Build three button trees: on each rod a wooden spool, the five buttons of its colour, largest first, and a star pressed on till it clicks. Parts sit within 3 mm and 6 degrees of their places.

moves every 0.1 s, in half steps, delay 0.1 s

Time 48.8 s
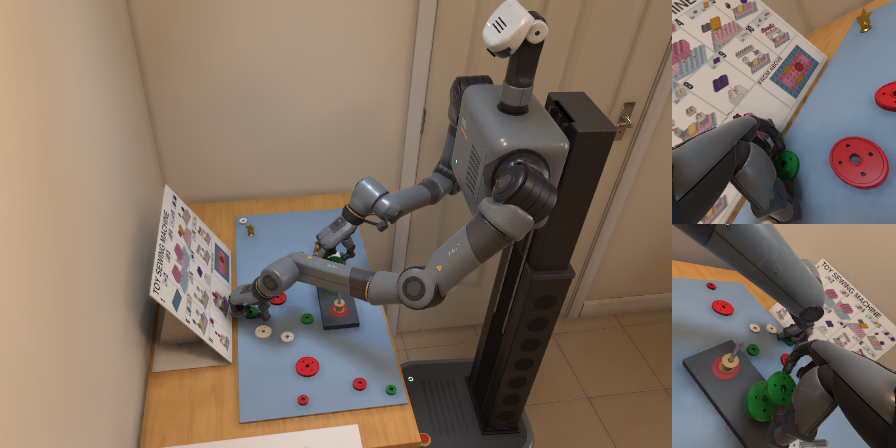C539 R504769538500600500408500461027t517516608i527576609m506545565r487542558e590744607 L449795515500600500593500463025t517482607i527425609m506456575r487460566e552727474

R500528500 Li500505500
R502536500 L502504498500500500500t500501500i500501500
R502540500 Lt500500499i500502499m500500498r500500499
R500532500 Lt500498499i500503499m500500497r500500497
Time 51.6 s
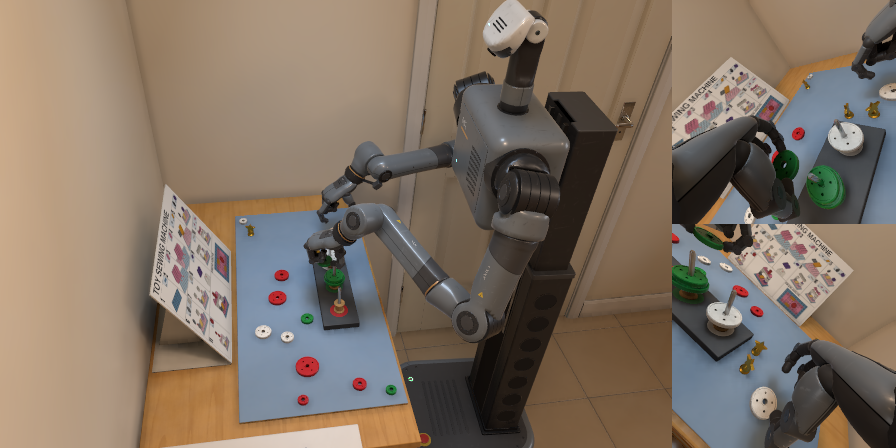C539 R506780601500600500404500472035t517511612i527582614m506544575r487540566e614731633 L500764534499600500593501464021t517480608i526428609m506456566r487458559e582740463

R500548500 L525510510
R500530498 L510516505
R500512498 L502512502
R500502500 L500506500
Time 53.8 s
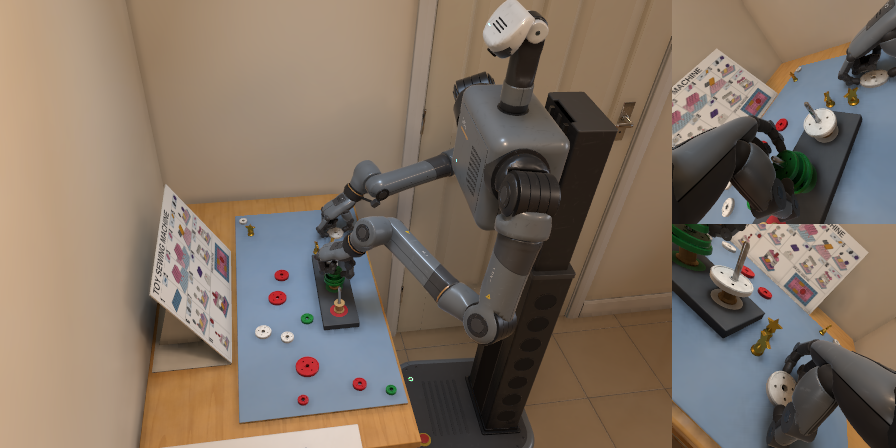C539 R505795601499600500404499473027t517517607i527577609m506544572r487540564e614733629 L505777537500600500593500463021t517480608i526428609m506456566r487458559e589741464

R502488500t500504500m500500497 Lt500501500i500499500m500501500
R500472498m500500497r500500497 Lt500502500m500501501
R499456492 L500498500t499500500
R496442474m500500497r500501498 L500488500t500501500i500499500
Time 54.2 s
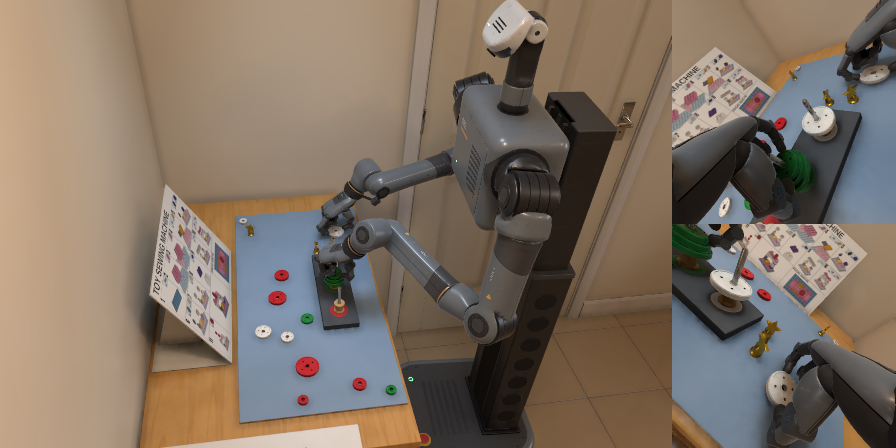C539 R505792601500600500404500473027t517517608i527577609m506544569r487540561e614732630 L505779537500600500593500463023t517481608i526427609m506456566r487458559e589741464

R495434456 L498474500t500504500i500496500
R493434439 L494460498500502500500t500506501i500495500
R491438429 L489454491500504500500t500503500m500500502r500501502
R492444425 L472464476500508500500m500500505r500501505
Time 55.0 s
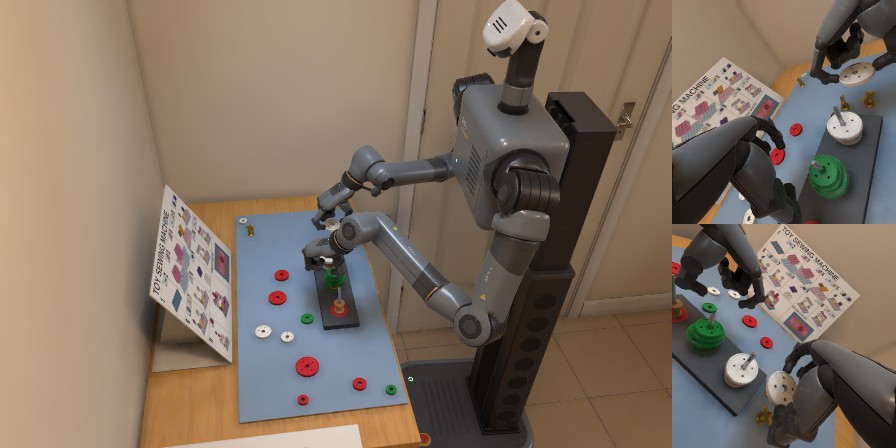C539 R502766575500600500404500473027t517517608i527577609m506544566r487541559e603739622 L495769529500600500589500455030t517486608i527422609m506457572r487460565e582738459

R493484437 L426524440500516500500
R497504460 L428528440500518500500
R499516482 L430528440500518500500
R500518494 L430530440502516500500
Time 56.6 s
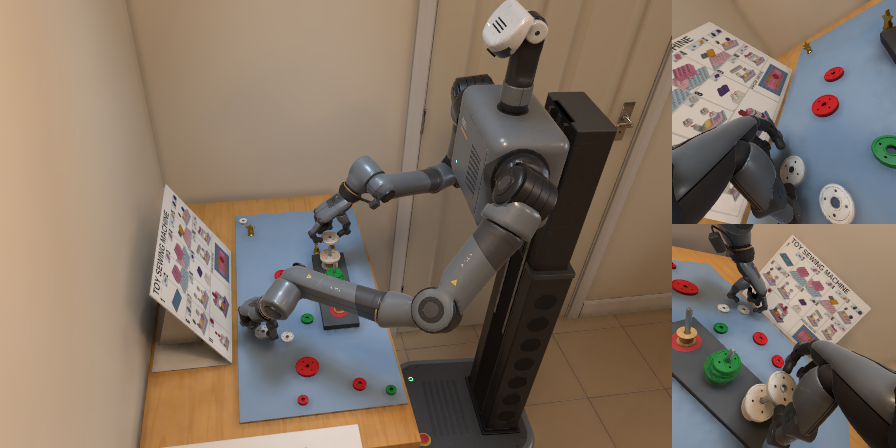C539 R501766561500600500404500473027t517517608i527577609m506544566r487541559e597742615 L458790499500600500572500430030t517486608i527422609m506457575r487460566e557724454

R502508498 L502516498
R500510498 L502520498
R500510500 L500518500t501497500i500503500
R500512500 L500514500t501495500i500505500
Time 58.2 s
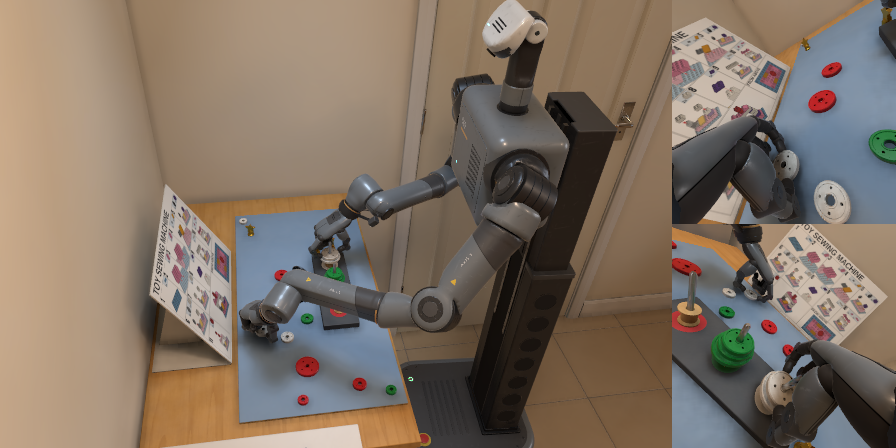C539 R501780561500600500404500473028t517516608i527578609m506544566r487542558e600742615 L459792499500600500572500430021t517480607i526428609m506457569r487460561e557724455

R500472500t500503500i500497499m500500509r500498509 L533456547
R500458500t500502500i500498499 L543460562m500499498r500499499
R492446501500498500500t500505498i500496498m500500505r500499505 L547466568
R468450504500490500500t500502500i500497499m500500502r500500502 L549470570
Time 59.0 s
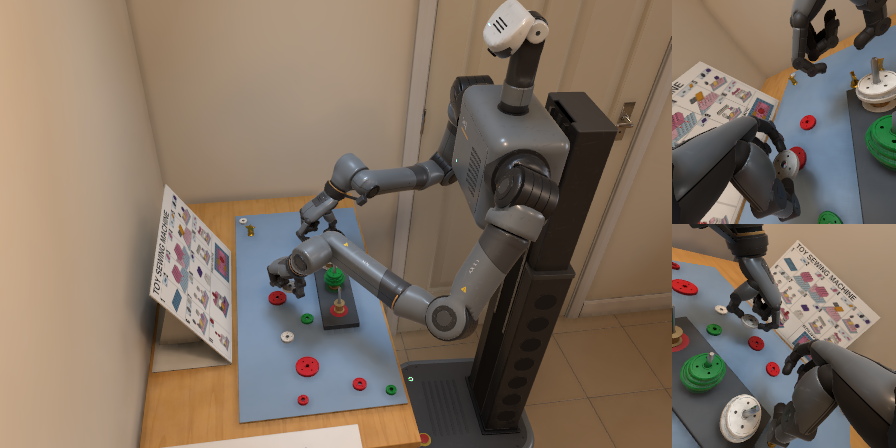C539 R489765562500600500408500460023t517519607i527575609m506544574r487540566e585741617 L476776524500600500572500430022t517480607i526428609m506456566r487459559e566730455

R401482512500466502500t500498501i500500501m500500502r500500502 L549470570
R409484511500468500500r500500501 L549470570
R417486512500470500500t500499500 L549470570
R439490507498476502500 L549470570
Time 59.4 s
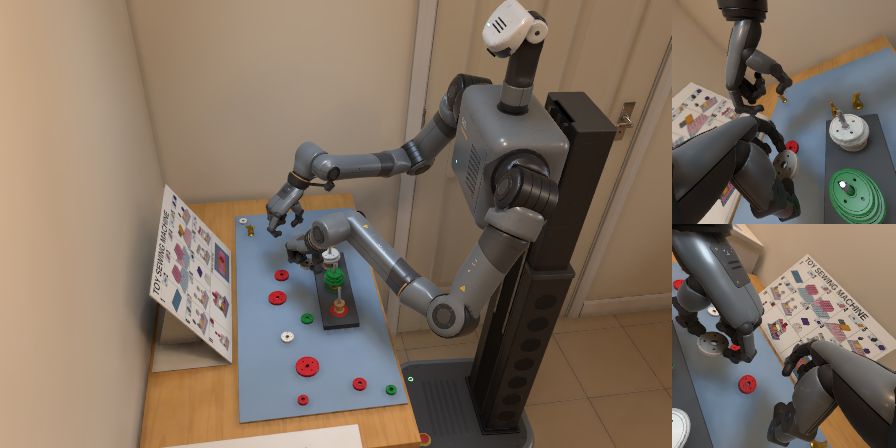C539 R468762564501600501422501438023t517519608i526573609m506544575r487540567e562734620 L487770539500600500572500430022t517480607i526428609m506456566r487459559e568733460

R463492505498484502500 L549472568
R486496503 L545480562
L540488553
L525500536
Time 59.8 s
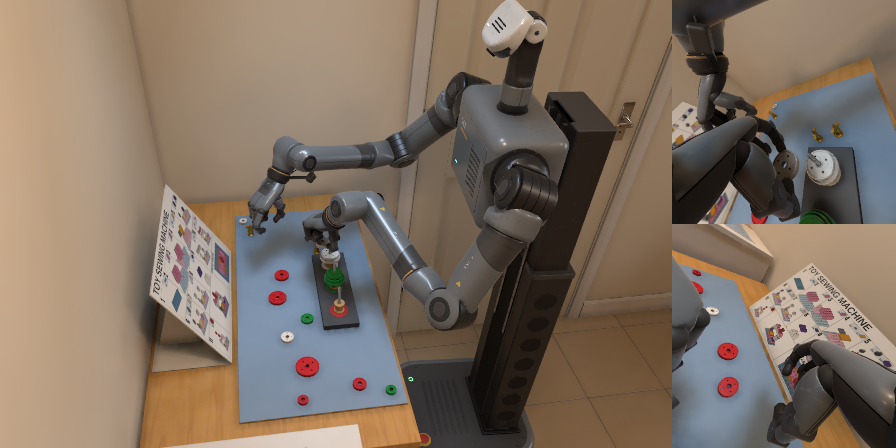C539 R458760566500600500430500428023t517519607i526574609m506544575r487540567e553729620 L497764554500600500572500430022t517480607i526428609m506456566r487459559e568736468

L513512519
L504516506
L502512500
L502506498
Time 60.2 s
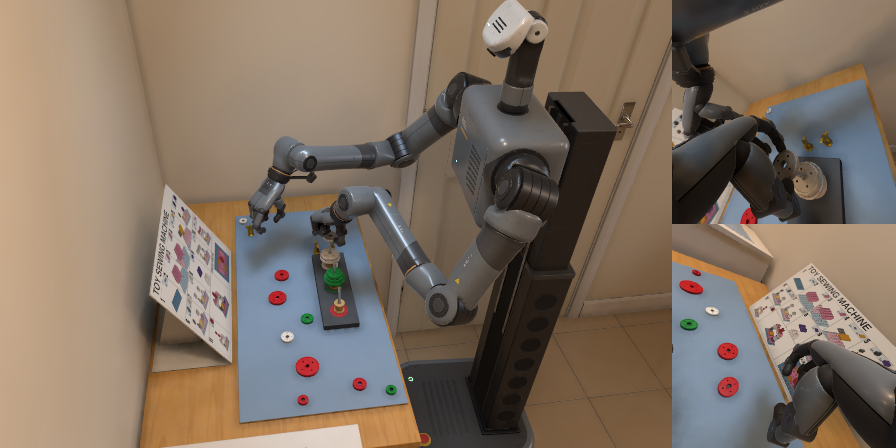C539 R458760566500600500430500428023t517519607i526574609m506544575r487540567e554729620 L501765559500600500572500430022t517480607i526428609m506456566r487459559e569737471

L500502500
R500500500
L500500500
hold
hold
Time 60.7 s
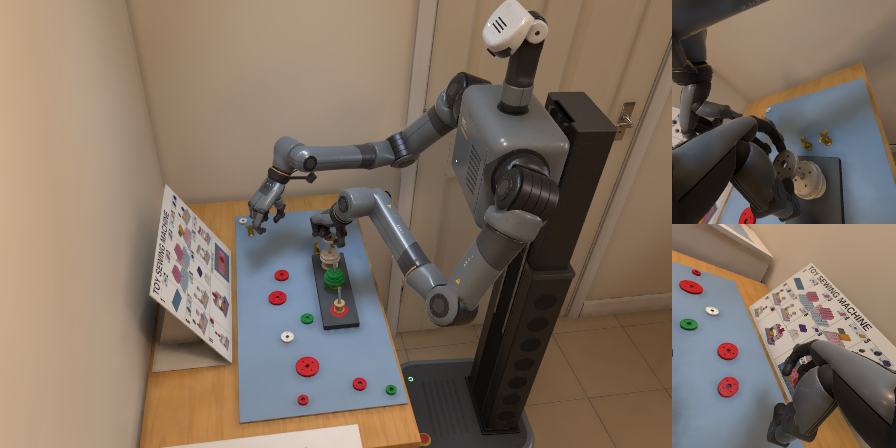C539 R458760566500600500430500428023t517519607i526574609m506544575r487540567e554729620 L501766559500600500572500430022t517480607i526428609m506456566r487459559e569737471

L500504500
L500508498
L500510498
L500512500
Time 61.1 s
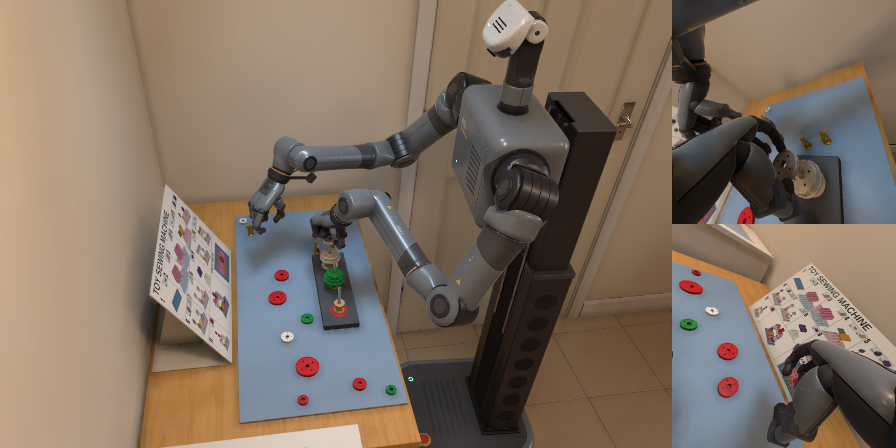C539 R458760566500600500430500428023t517519607i526574609m506544575r487540567e554729620 L501767559500600500572500430022t517480607i526428609m506456566r487459559e569737471

L500512500
L500514500
L500518500
L500522500
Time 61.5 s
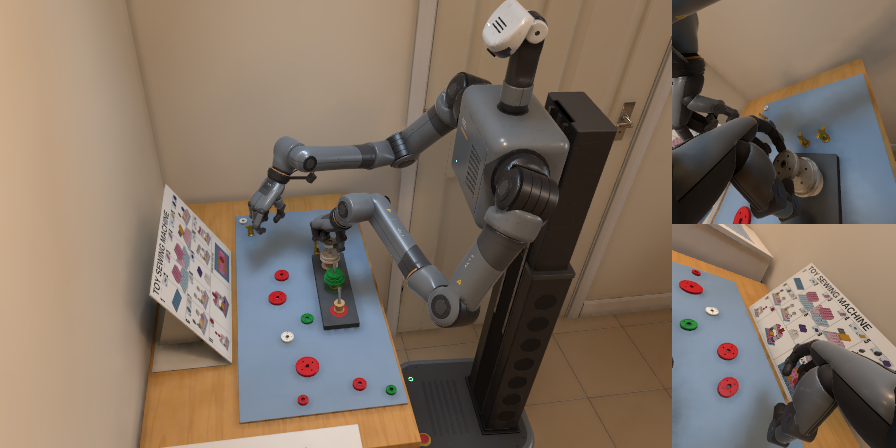C539 R458760566500600500430500428023t517519607i526574609m506544575r487540567e554729620 L501771559500600500572500430022t517480607i526428609m506456566r487459559e570737471

L500528500
L500530500
L500524500
L500518500t500498500r500499499
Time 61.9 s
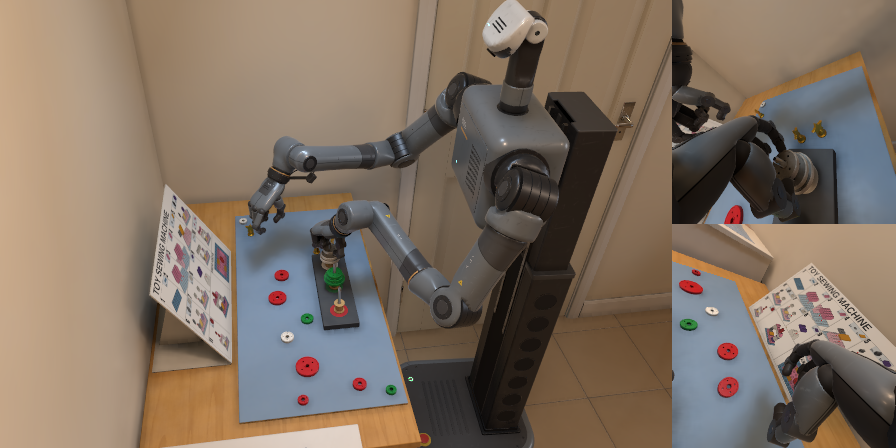C539 R458760566500600500430500428023t517519607i526574609m506544575r487540567e554729620 L501777559500600500572500430022t517480607i526428609m506456566r487459559e571738471

L502510500t500499500i500501500r500500499
L502504500t500501500i500499500r500501500
Lt500501500i500499500r500501501
L500496498
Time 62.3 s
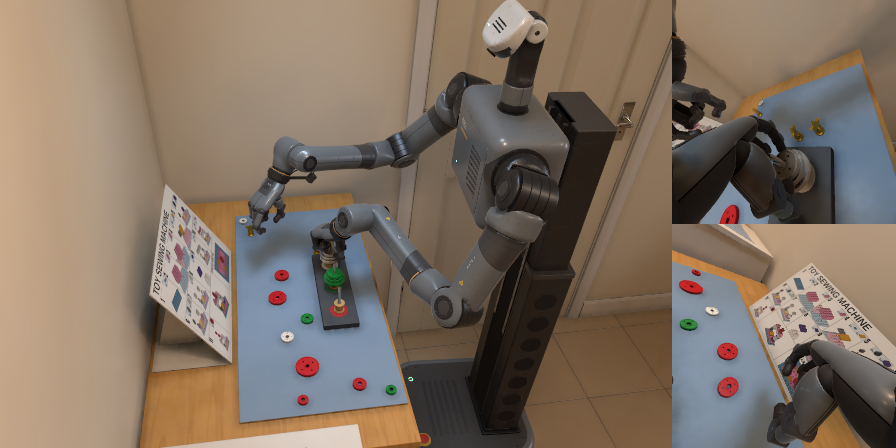C539 R458760566500600500430500428023t517519607i526574609m506544575r487540567e554729620 L501779559500600500572500430023t517481608i526427609m506456566r487459558e572738471

L500486498t500501500
L500470500t500504500i500496500
L500446500t500510507i501489506m500501504r500500503
L500428498500498500500t500510509i501488509m500500506r500501505
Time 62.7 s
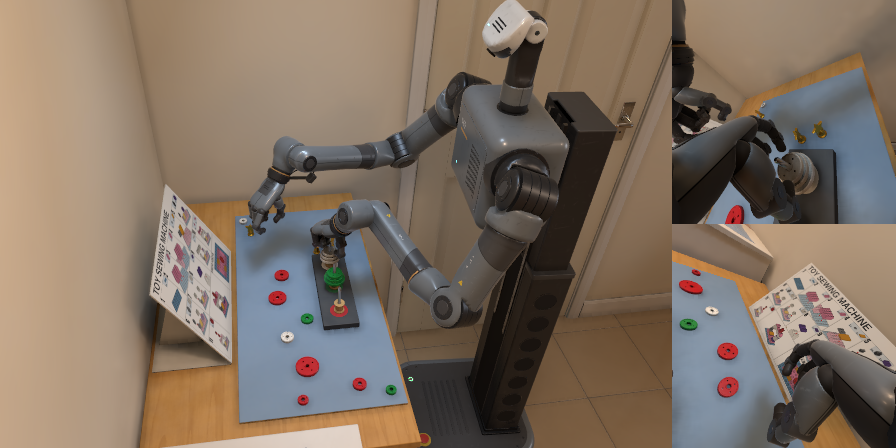C539 R458760566500600500430500428023t517519607i526574609m506544575r487540567e554729620 L501774559500600500572500430027t517484608i527424610m506456566r487459559e572738471

L499430492498496500500i500493507m500500506r500501506e480490494
L495444482498494500500m500500505
L491468455500490500500t500501501r500500503
L489488429500488500500m500500502
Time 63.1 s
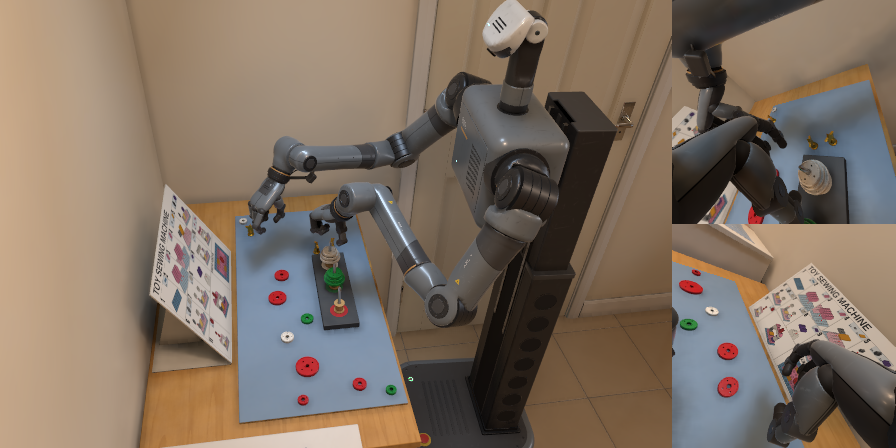C539 R458760566500600500430500428023t517519607i526574609m506544575r487540567e554729620 L500760556500600500574500433041t517493617i527415618m506456573r487460565e568736470

L489504409500488498500
L486516401500488498500m500500501
R505504488500496500500 L484524398500488500500
R512508477500490500500 L486526401498488500500
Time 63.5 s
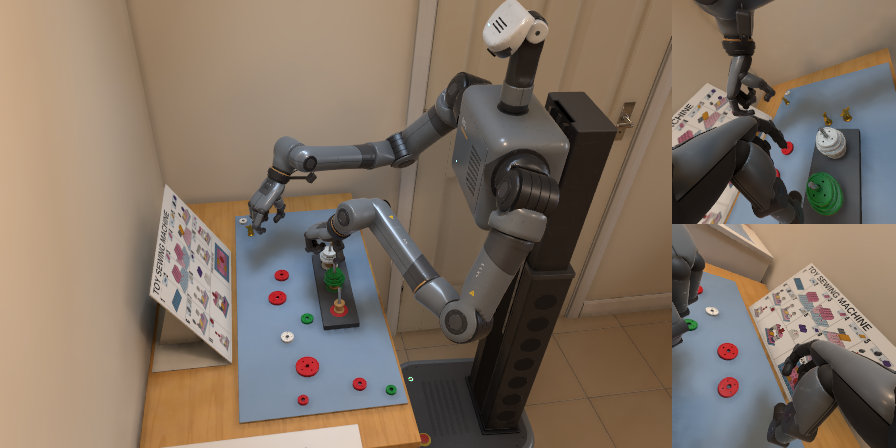C539 R458760565500600500430500428023t517519607i526574609m506544575r487540567e554729620 L498762536501600500580500440041t517493617i527415618m506456575r487460567e575736459

R521516458500482500500 L486528401498490500500
R531524438500476500500 L486528401500490500500
R536530425500474500500 L486528401500488500500
R540532419500474500500 L486528401500488500500
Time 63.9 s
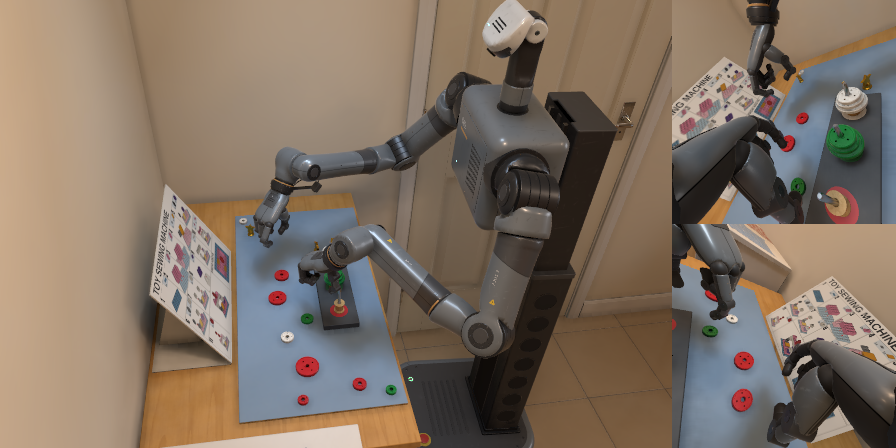C539 R464764554500600500442500419023t517519607i526574609m506544575r487540567e553730617 L494768514501600500585500447041t517493617i527415618m506456575r487460567e584734448

R542534417500474500500 L486530401498488500500
R540532417500474500500 L486530401498488500500
R540532417500472500500 L485530403500488498500
R540534417500472500500 L485534405500488498500
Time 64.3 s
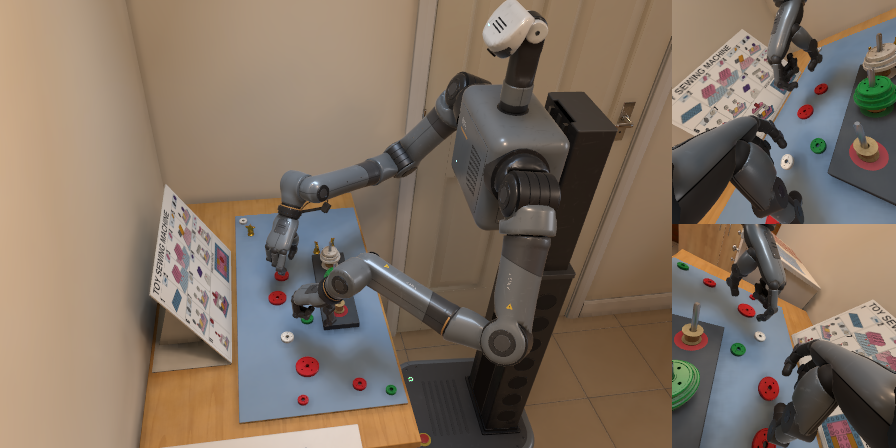C539 R473772535500600500460500408023t517519607i526574609m506544575r487540567e553732611 L491774491501600500589499455041t517493617i527415618m506456575r487460567e591730440

R540536417500474500500 L485540409498488500500
R540538421498474500500 L488544421498490500500
R538544429498476500500 L494544447500494500500
R531548438500480500500 L496538476
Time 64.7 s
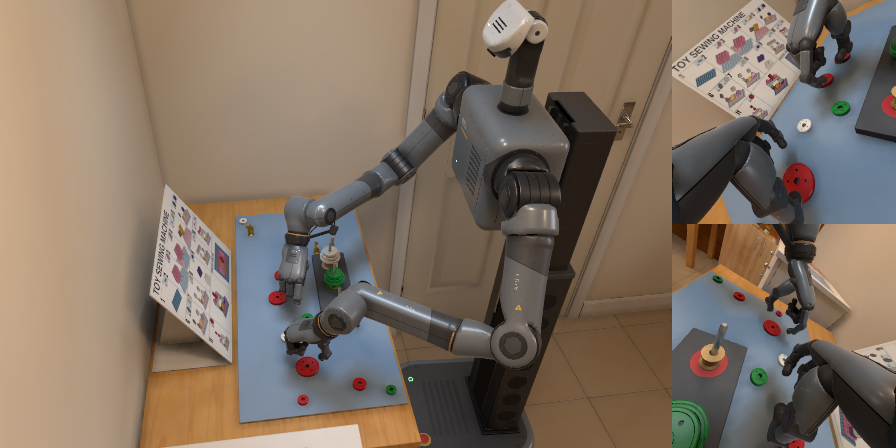C539 R482780517500600500480500402023t517519607i526574609m506544575r487540567e551732602 L488784473502600499593498462041t517493617i527415618m506456575r487460567e594727436

R519542461500486500500e483490483 L498524494
R511536483e486490497 L500510500
R502524498498498500500e496496498
R500510500e500500498
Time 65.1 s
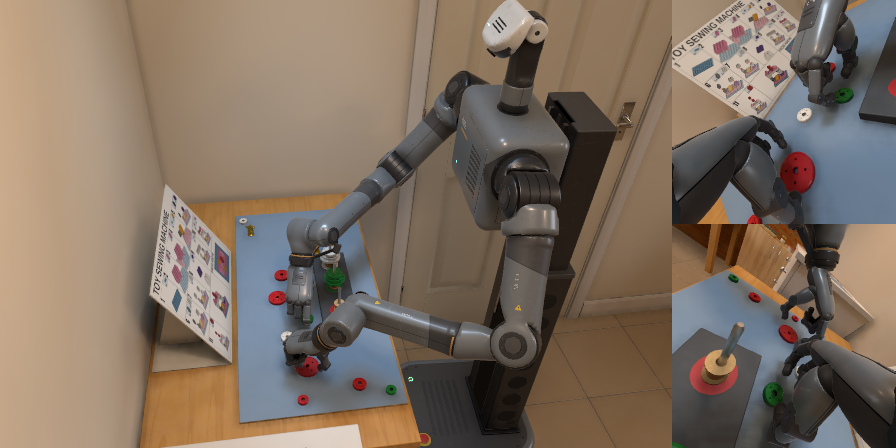C539 R486789510500600500488500401023t517519607i526574609m506544575r487540567e548731597 L488788471502600500593498463041t517493617i527415618m506456575r487460567e594727437

R500502500500500500500 L500500500
hold
L500500500
hold
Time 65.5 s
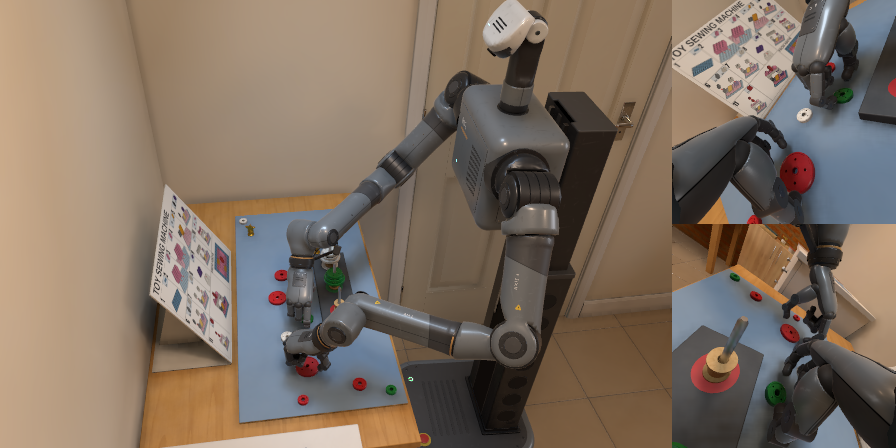C539 R486790510500600500489500401023t517519607i526574609m506544575r487540567e548731597 L488788471502600500593498463041t517493617i527415618m506456575r487460567e594727437

R500500502
R502508502
R502516504
R502520502
R500518500t500503500i500497500e494496502
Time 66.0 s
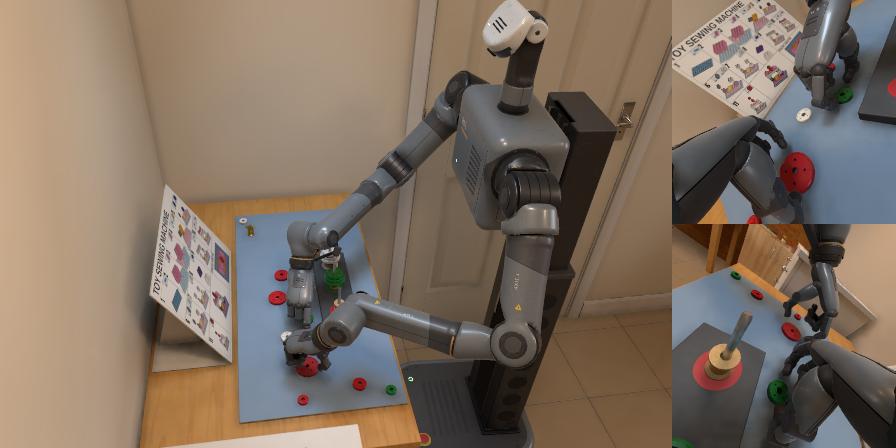C539 R486792510500600500488500401023t517519607i526574609m506544575r487540567e548731597 L488788471501600500593498463041t517493617i527415618m506456575r487460567e594727437

R500516500t500505500i500495500
R500510502i500495500
Rt500503500i500495500
Rt500499500i500495500
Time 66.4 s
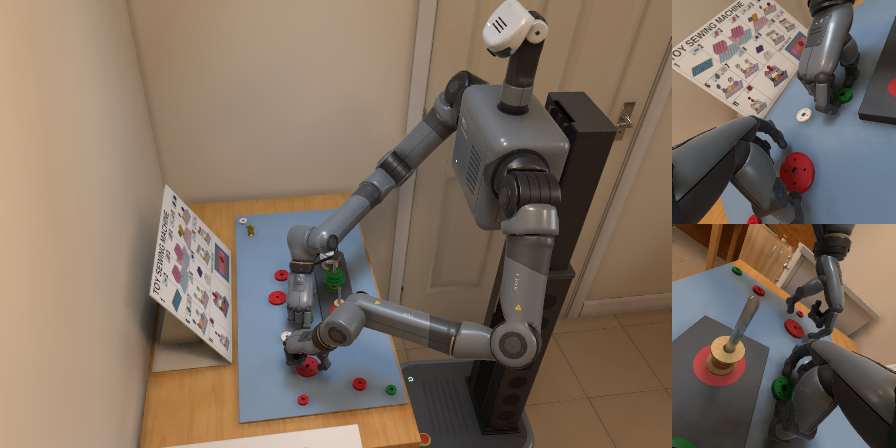C539 R486795510500600500489500401018t517522608i526570609m506544575r487540567e547731597 L488788471501600500593498463041t517493617i527415618m506456575r487460567e594727437

Ri500498500m500500499r500500499
R500506504t501502499i500497499m500500497r500500497
Ri500498499
R500502504t501504499i500496499m500500497r500500497
R500498504m500500497r500500497
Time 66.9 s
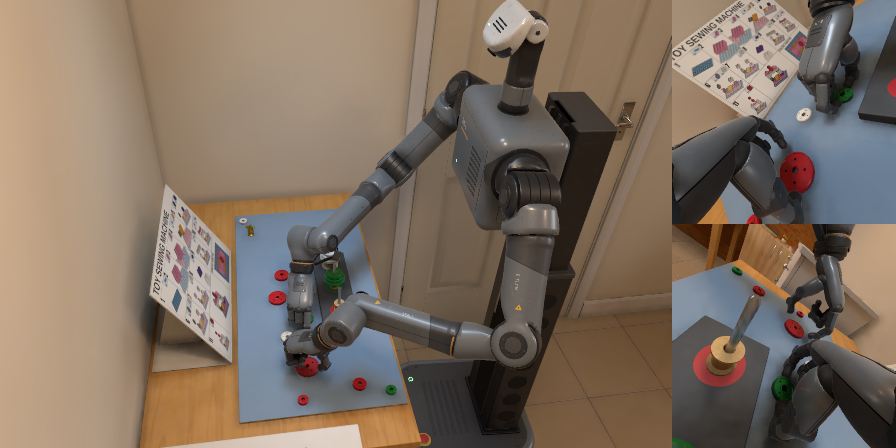C539 R486795510500600500489500401017t518523607i526569608m506544573r487540564e547731597 L488788471501600500593498463041t517493617i527415618m506456575r487460567e594727437

R500488502t500503500m500500497r500500497
R502470502m500500497r500500497
R506450506m500500497
R516434521500504500500t500503499m500500497r500501498
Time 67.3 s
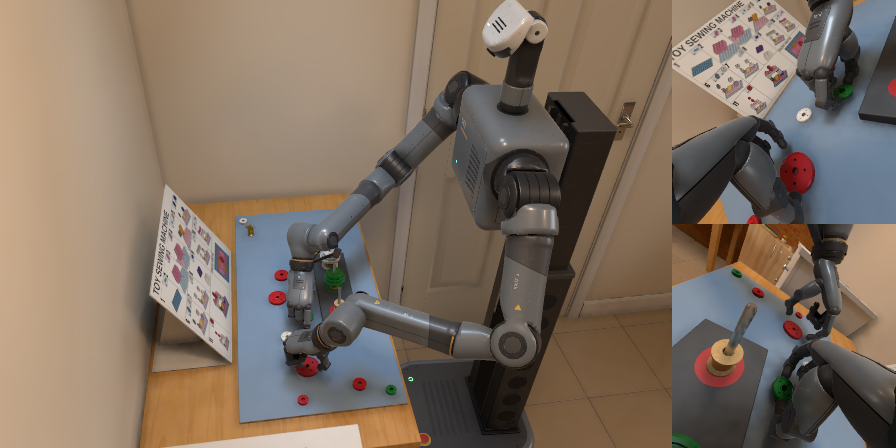C539 R486792511500600500488500401016t517523608i526568609m506544569r487540561e547731598 L488788471502600500593498463041t517493617i527415618m506456575r487460567e594727437

R525424538500506500500
R534426551500508500500
R540430559500508498500m500501499r500501499
R543436563500508498500
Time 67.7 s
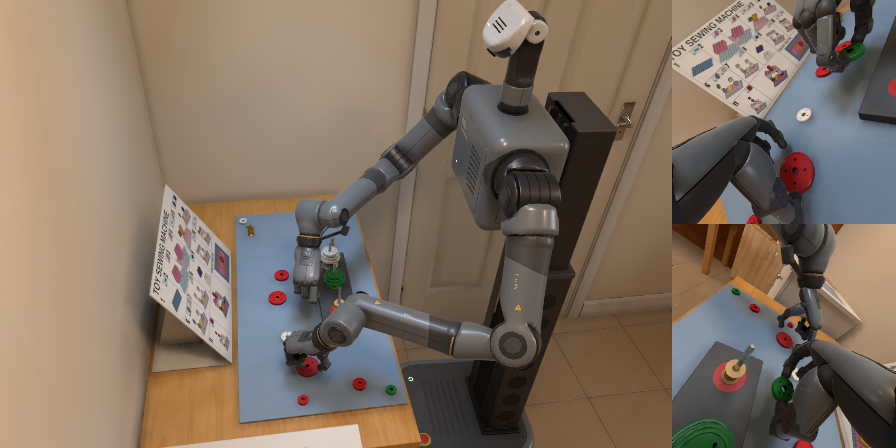C539 R491776518499600500484500401016t517524607i526568609m506544566r487541559e551732609 L488788471502600500593498463041t517493617i527415618m506456575r487460567e594727437

R545442566500508498500
R541456561500508498500
R536474553502508498500
R523498534
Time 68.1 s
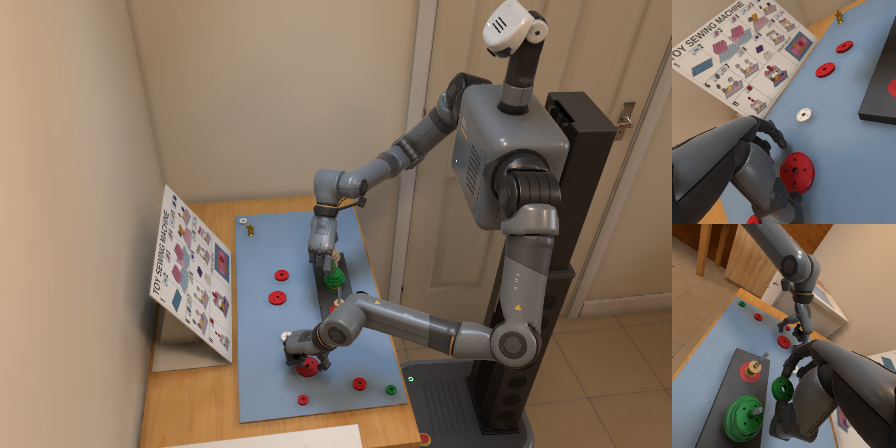C539 R500764532499600499478499402016t517524607i526568609m506545565r487542558e560732623 L488788471502600500593498463041t517493617i527415618m506456575r487460567e594727437

R511518517
R504520506500500500500
R500512502
R500506500
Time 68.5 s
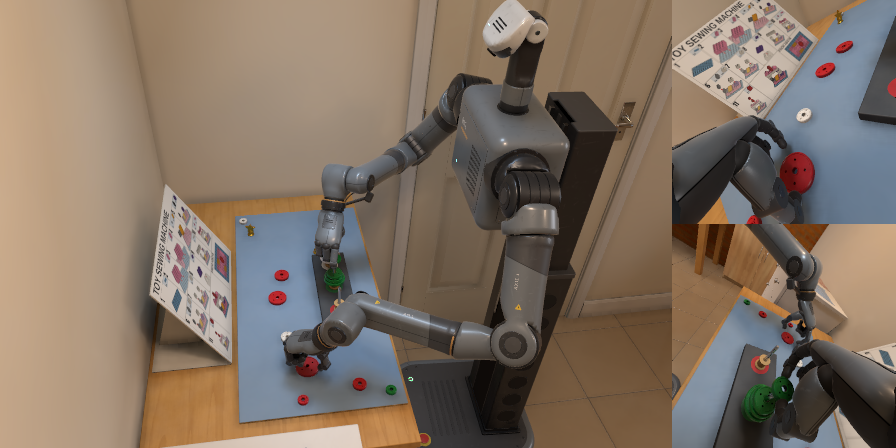C539 R503765537500600500476500403016t517524607i526568609m506545565r487542558e565732627 L488788471502600500593498463041t517493617i527415618m506456575r487460567e594727437

hold
hold
hold
R500506500 L502510500
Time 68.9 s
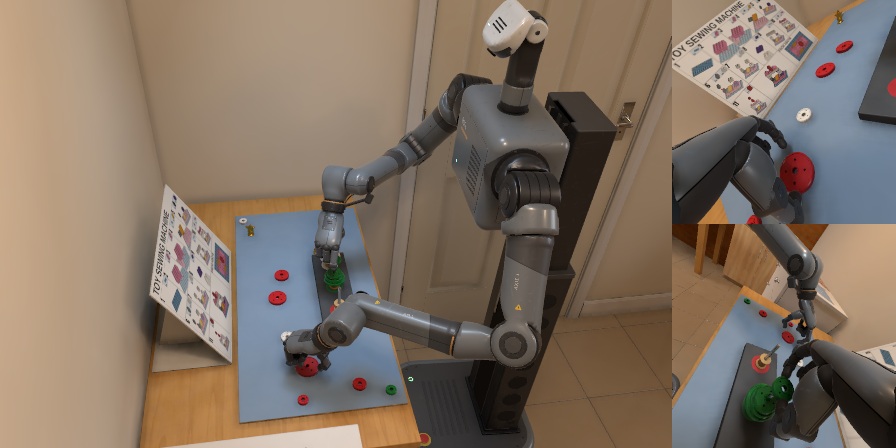C539 R503766537500600500476500403016t517524607i526568609m506545565r487542558e565732627 L488788471501600500593498463041t517493617i527415618m506456575r487460567e594727437

R502510500 L502518502
R502512500 L502522502
R500512500 L502522500t500497496i500503496
R500512500 L500518500t501495493i500505493
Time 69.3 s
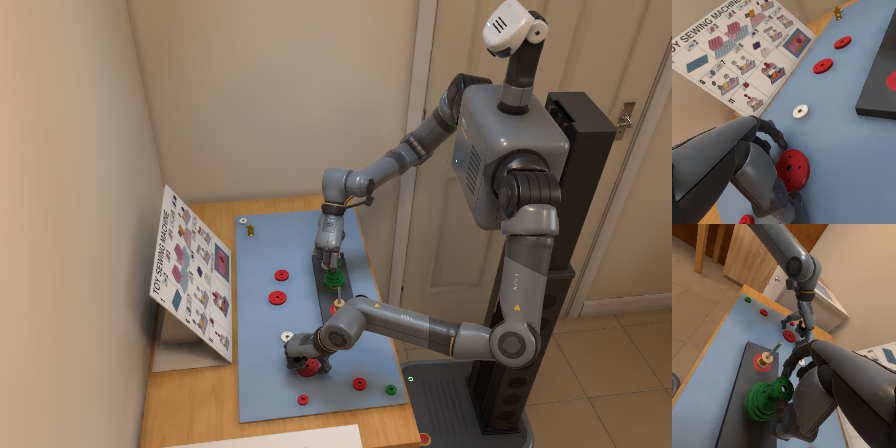C539 R503768537500600500476500403016t517524607i526568609m506545565r487542558e566732627 L488792471502600500593498463040t517493617i527415618m506456575r487460567e594728438

R500514498 L500514500t500495493i500505493
R500520498 L500510500t500495495i500505495
R502528500 L500508500t500499501i500502501
R502526502 L502506498t500497502i499505502m500500498r500499498
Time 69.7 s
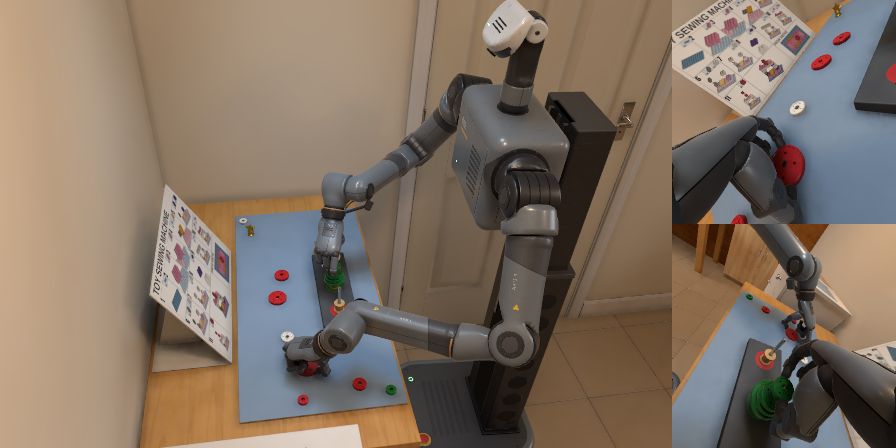C539 R503772537500600500476500403016t517524607i526568609m506545565r487542558e566733627 L488795471501600500593499463033t517487610i527419610m506456575r487460567e594729439

R500520500t500502499i500497499 L502506498m500500497r500500497
R500514500t500501500i500499500 Lt501495499i500505499m500500497r500500497
R500508500t500499500i500501500 L502508498m500500497r500500497
R500502500t500498500i500501500 L502502498m500500497r500500497
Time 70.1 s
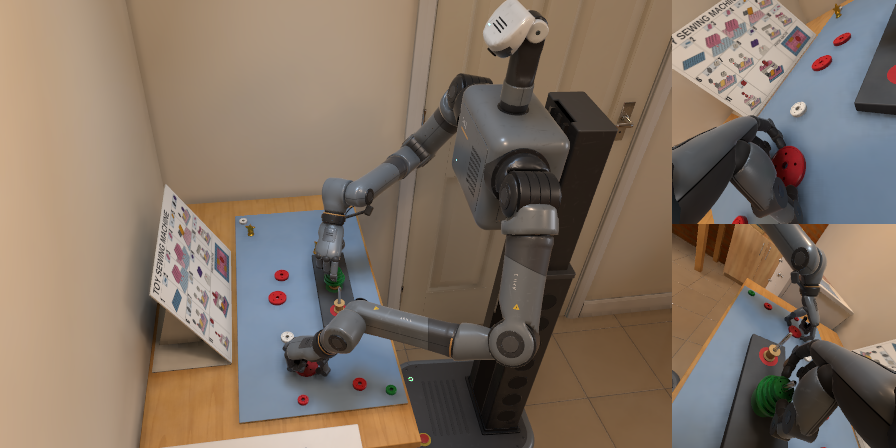C539 R504776537500600500476500403016t517524607i526569609m506545565r487542558e567733626 L488794471501600500593499463033t517488611i527420612m506456572r487460564e594729439

R500498500t500499500 L504492498
R500488500t500499500 L504476502m500500497r500500497
R496474500500502500500t501496500i501504500 L505456512
R480472496500506500500t501489502i501511502m500499504r500499503 L515446535m500500497r500499498
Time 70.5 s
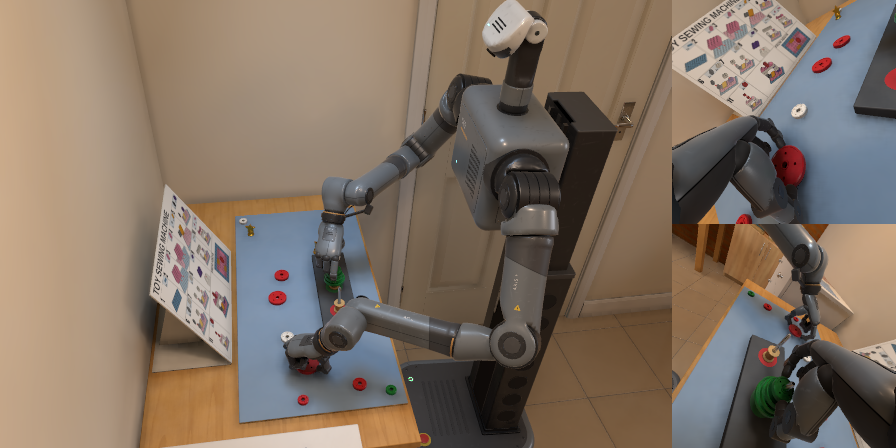C539 R503774537500600500476500403019t517522607i526570609m506545565r487542558e567733627 L489791472501600500593499463033t517487610i527420611m506456568r487460560e594728438

R460484493500510500500t501489505i501511505m500499506r500499505 L526444558
R433504487500518500500t500493504m500499507r500499506 L531446571
R413524483500526500500t500498502i500502502m500500505r500499505 L532450575
R403534483500530500500m500500503 L534452577
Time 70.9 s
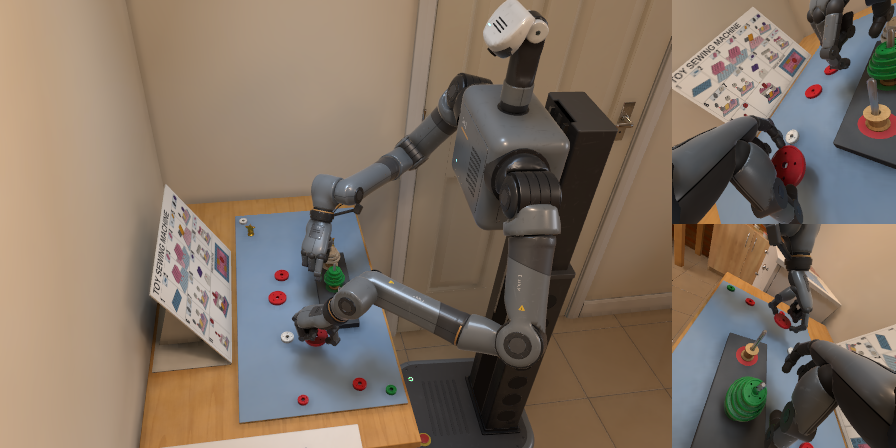C539 R492773535500600500465500406035t517511612i527582614m506543572r487541564e562733623 L495779485501600499593499463033t517487610i527420611m506456566r487459559e597729439

R401540482500530502500m500500502r500500502 L534452577
R405542483500528502500 L536450579
R415544483500526502500 L534452577
R439542489500518504500 L531460571
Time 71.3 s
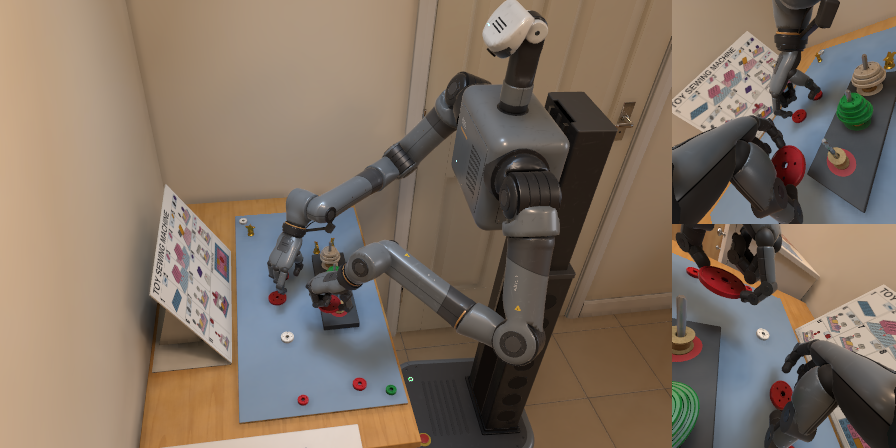C539 R471782531501600500446501416035t517511612i527581613m506543575r487540566e553732610 L502768502501600500593499463033t517487610i527420611m506456566r487459559e598733443

R466536493500510504500 L527472562
R488524497500504502500 L521490542
R498512500 L512508523
L505514510
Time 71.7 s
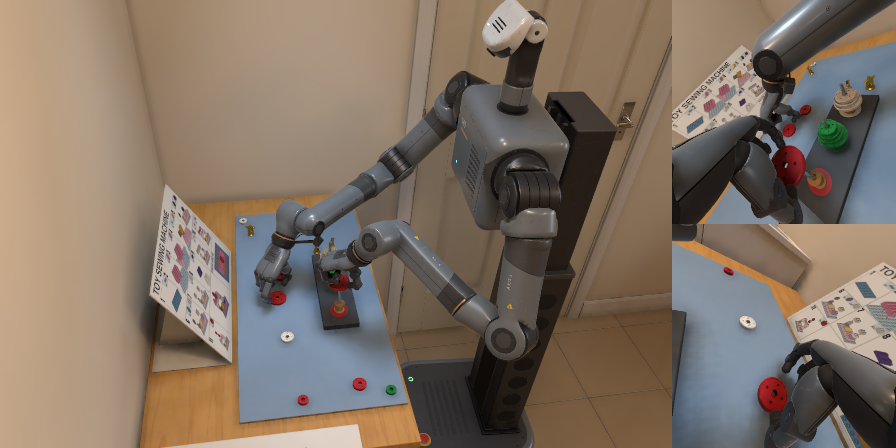C539 R465789530500600500440500420035t517511612i527581613m506543575r487540566e549731603 L507763513501600499593499463033t517487610i527420611m506456566r487459559e597736449

L502510502
L500506498
L500504500
L500502500
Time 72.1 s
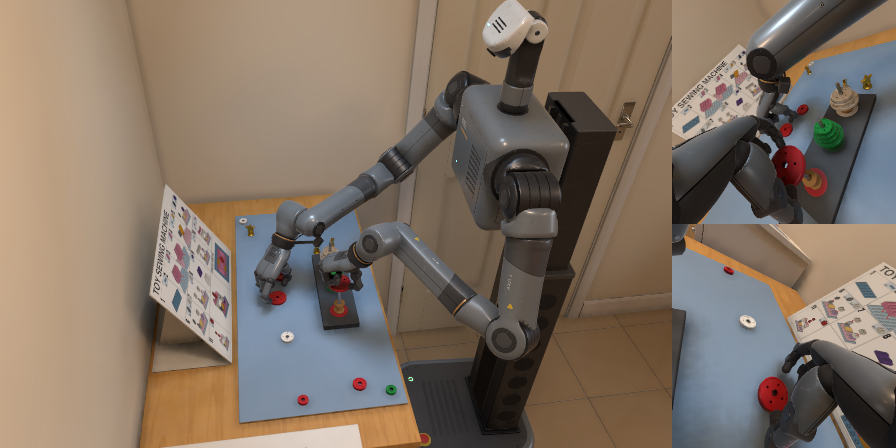C539 R464789529500600500440500420035t517511612i527581613m506543575r487540566e549731603 L508765514502600500593498463033t517487610i527420611m506456566r487459559e597736449

hold
hold
R502510500 L502504502
R504518500 L504510502
R504520500 L502512502
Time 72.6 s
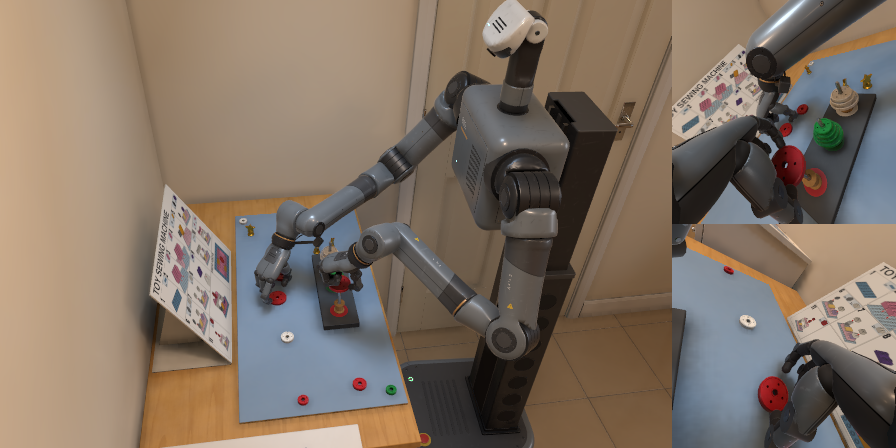C539 R465789530500600500440500420035t517511612i527581613m506543575r487540566e549731603 L508766514502600500593498463033t517487610i527420611m506456566r487459559e597736450

R500520500t500503496i500497496 L500510502
R500518498t500505496i500495496 L500510500
R500514500t500505497i500495497 L500514500
R500508500t500505499i500496499 L500524500
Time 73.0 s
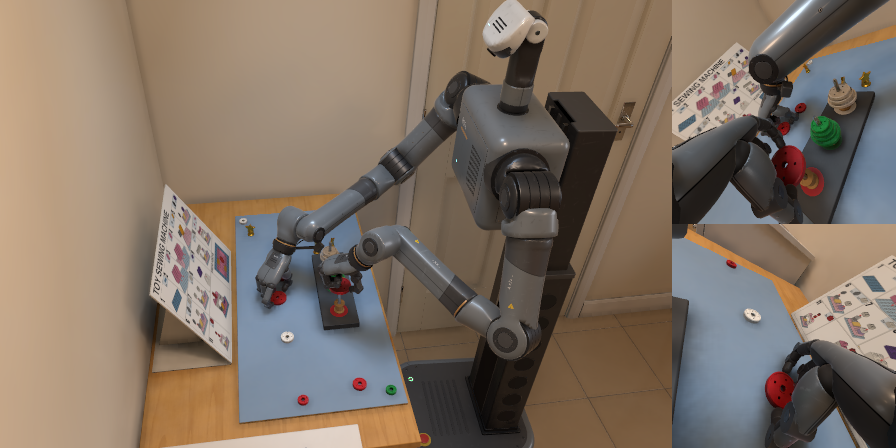C539 R465794529500600500440500420030t517514609i527578610m506543575r487540566e549732601 L508768514502600500593498463033t517487610i527420611m506456566r487459559e598737450

R500508502t500501500i500501500 L500534500
Rt500503500i500498500m500500499r500500499 L500544500
Rt500504499i500497500m500500497r500500497 L500548500
L500540500
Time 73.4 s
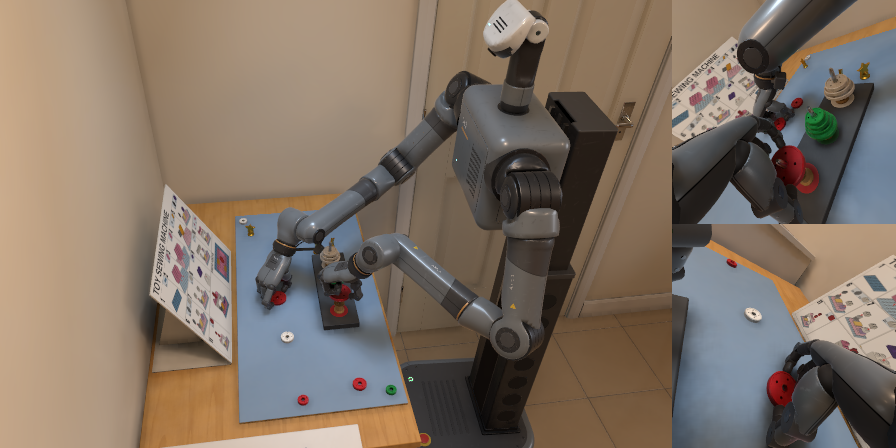C539 R465795529500600500440499420028t517516608i527577609m506543575r487540566e549732601 L508775514502600500593498463033t517487610i527420611m506456566r487459559e600737451

R502506502t501504499i500496499m500500497r500500497 L500528500t501497500i500504500m500499499r500499499
R502500502m500500497r500500497 L500516502t500499500i500501500m500500499r500499500
R502492502 Lt500500501i500500501m500501500r500501500
R502480500t500504500m500500497r500500497 Lt500501502i500499502m500501501r500501501
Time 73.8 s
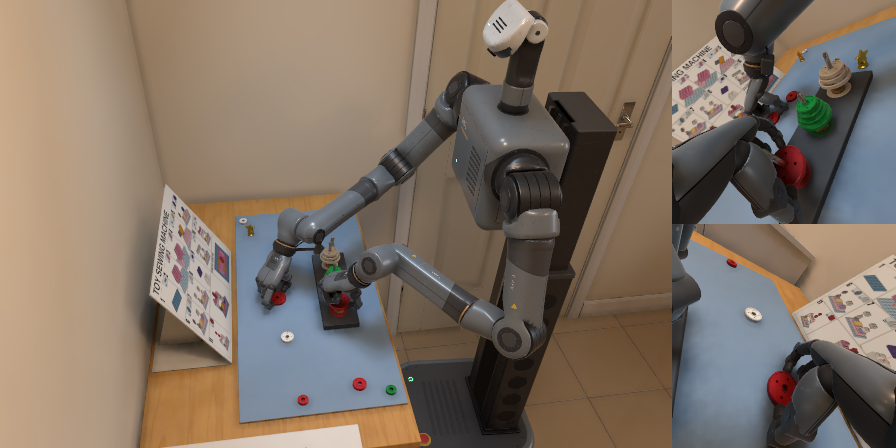C539 R465795529500600500440500420027t517517607i527577609m506544570r487541562e549732601 L508782514502600500593498463034t517488611i527419612m506456565r487458558e601737451

R504468498 L500496500t500501502i500498503
R519460493m500500497r500501498 L500486498t500502503i500497504
R533454488 L500474500t500499500i500504496m500500509r500501508
R547454484 L502454500t500491495i499511494
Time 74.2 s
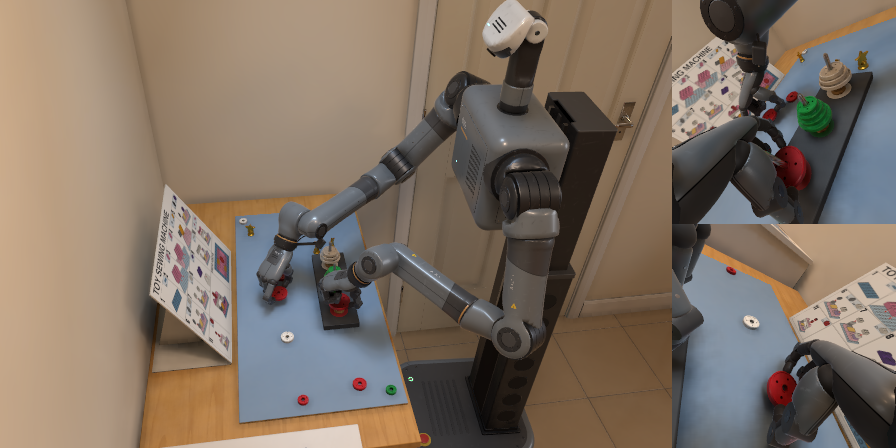C539 R467788529500600500440500420027t517517608i527577609m506544567r487541559e551732603 L508781514502600500593498463036t517489613i527416615m506457566r487459559e601737451

R556458482t501504499m500501499r500501499 L502440498t500488494i499512494
R558460480 L505450488t500499499i500500501m500499501r500500501
R558460480 L512468473t500497498i500502499m500499500
R560462480 L526492450500502500500i500502499
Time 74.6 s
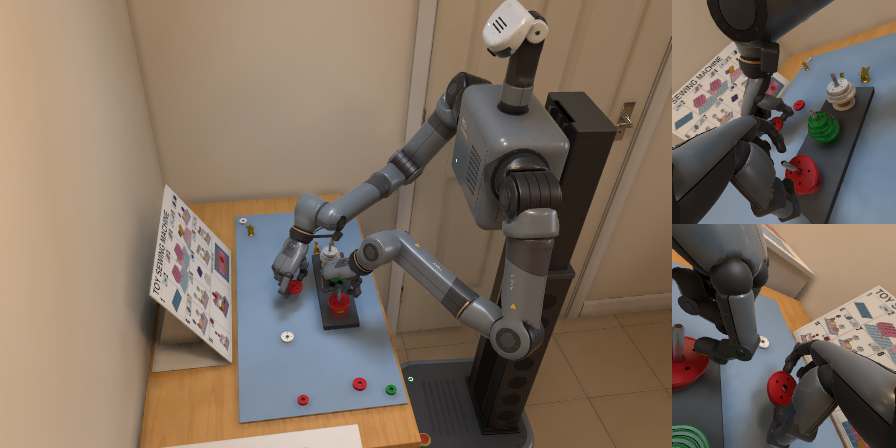C539 R478779525500600500440500420027t517517607i527577609m506544565r487542558e557735607 L509770513501600500593499463022t517481609i526427610m506457575r487460567e600736450

R560462479 L538508429500504500500t501495497i500506497m500500498r500499498
R560462478 L542520419500506500500m500500497r500500497
R560462479 L543526415500506500500t500501500i500500501m500500501r500500501
R560466481e527512492 L543528415500506502500t500500501i500501500m500500501r500500501
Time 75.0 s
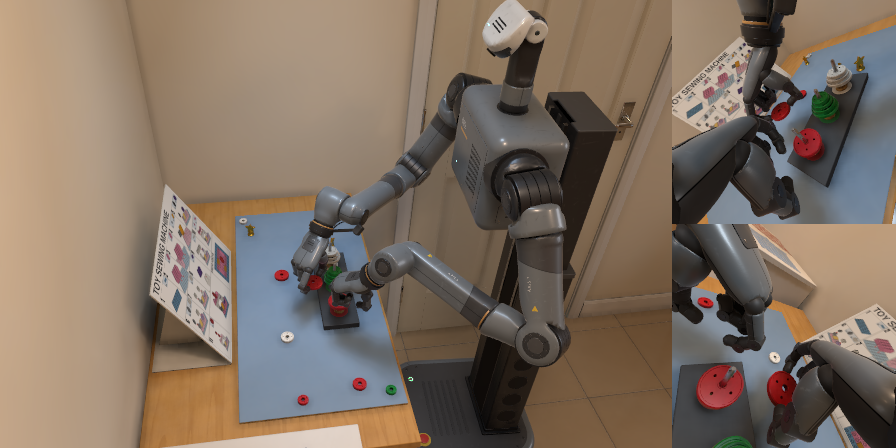C539 R491770521499600500440500420027t517517607i527577609m506545565r487542558e563738608 L516771499501600500592499460018t518478607i526431608m506456573r487460565e611729440

R556468482 L543528415500506502500i500499501m500500502r500500502
R547478484 L543528415500504500500i500502500
R537488487 L543528415500504500500i500499501m500500501
R523500492 L543528415500506500500
